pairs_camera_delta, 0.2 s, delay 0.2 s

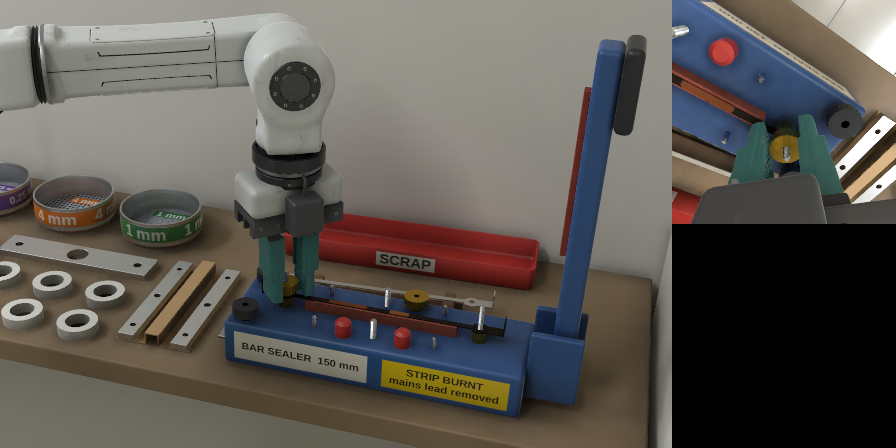R -48 60 1019, -2 88 48, -89 19 -40, 23. Camera 618, 3 -88 -48

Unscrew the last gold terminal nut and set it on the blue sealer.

position x=+1 y=-1 z=+0 rotation rx=+0.2 ry=-9.2 rz=-5.0 grip=-11
